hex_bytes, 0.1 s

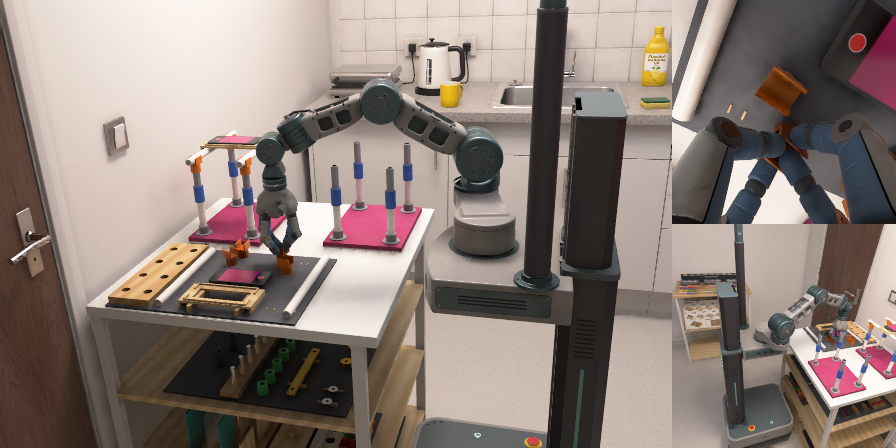R -183 719 1633, 0 100 0, -84 0 54, 0, tips 0 -12 152, 21 0 156, 0 7 150, -21 0 156. Base. Camera 1578, -2 38 93, 100 6 0

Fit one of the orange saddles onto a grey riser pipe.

7598447757F57F7888FFF800800800800800800800800800800800800800800800
